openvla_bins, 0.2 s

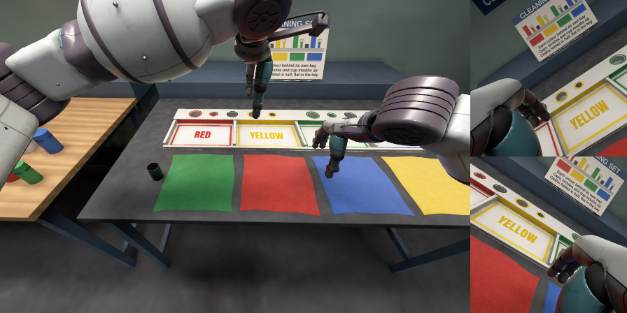R 267 0 506, 1 69 72, 8 -72 69, 98, tips 22 -1 153, 30 116 155, 6 117 154. L 56 -160 474, 0 69 72, -3 72 -69, 95, tips 22 -1 154, 30 -115 155, 6 -117 155. Base. Head 0 46. Camera 502, 0 -70 -72

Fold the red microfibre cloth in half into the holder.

127 133 133 128 128 128 192 128 130 128 128 125 128 128 126 128 128 156 140 129 129 129 189 127 125 128 128 131 128 128 131 128 128 128 128 128 128
